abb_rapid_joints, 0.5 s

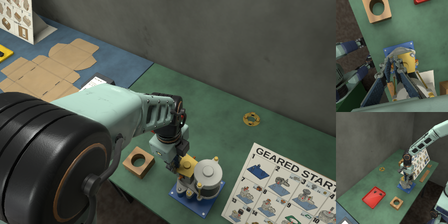R joints 10 17 23 125 -10 40 -70, 398 71 1026, -1 0 -100, 100 1 -1, 10. Torso joints 442. Base. Camera 163 -159 1719, 45 42 -79, 58 -81 -10
MoveAbsJ [10.1,16.7,23.4,125.1,-9.9,40.5,-70.4], vmax, fine, tool0;
g_MoveTo 9.6;
Set_torso [442.1];
Set_base [0.0,0.0,0.0];

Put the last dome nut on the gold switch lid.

MoveAbsJ [-2.2,16.2,9.9,125.0,-4.3,39.5,-8.2], vmax, fine, tool0;
g_MoveTo 6.6;
Set_base [-0.1,0.1,0.0];
